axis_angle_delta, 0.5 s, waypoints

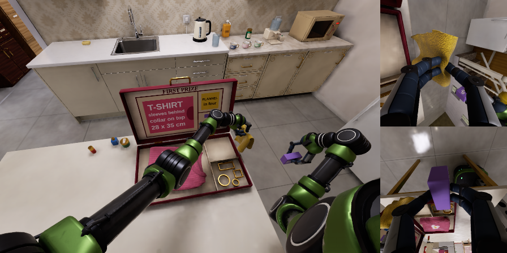R 428 -551 167, -2 26 -97, -100 -7 0, 28, tips 0 -27 146, 12 18 146, -12 18 146. L 615 -374 161, 4 -62 -79, 4 -79 62, 5, tips 0 10 146, 12 -12 147, -12 -11 146. Base. Head -6 49. Camera 112 -12 819, 65 -6 -75, -10 -100 0

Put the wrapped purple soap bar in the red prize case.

right position: 0.0 0.0 0.0; rotation: -0.04 -0.42 -0.90 0.1; gripper: 1.4; thumb: 0.0 0.8 -0.2; index: 0.0 -0.7 -0.2; middle: 0.0 -0.5 -0.1
left position: -0.7 14.3 -9.1; rotation: 1.00 0.08 -0.02 13.3; gripper: 0.0; thumb: 0.0 -1.1 -0.5; index: 0.0 0.9 -0.3; middle: 0.0 0.6 -0.2
